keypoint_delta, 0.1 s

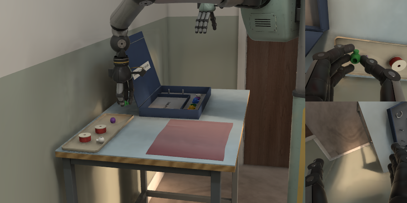R 275 236 2123, 0 100 0, -58 0 -81, 126, tips 0 -75 145, 23 74 147, 0 74 147, -23 74 147. L -131 448 1559, 0 100 0, -23 0 -97, 15, tips 0 15 144, 23 -12 146, 0 -18 147, -23 -9 144. Base. Camera 535, -1 28 96, 100 4 0

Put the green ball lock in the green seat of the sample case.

R500500499i500500500m500500500r500500500 L562492488505500514498499486t500493497i500502499m500510497r500500500 B500500500
